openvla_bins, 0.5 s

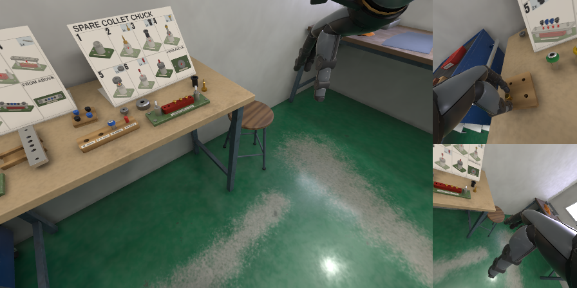R 190 -133 379, 0 69 73, 7 -72 69, 96, tips 17 -13 122, 29 106 123, 6 107 125, -18 107 121. L -840 147 429, -2 68 74, 92 29 -25, 10, tips 17 -28 124, 25 -65 125, 6 -44 74, -13 -40 66. Base. Camera 454, 0 -69 -73

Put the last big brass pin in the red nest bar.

128 128 128 128 128 128 255 128 128 128 128 128 128 128 128 128 128 128 128 128 128 128 128 128 128 0 128 123 128 128 133 128 128 128 128 128 128 128 128 128 128
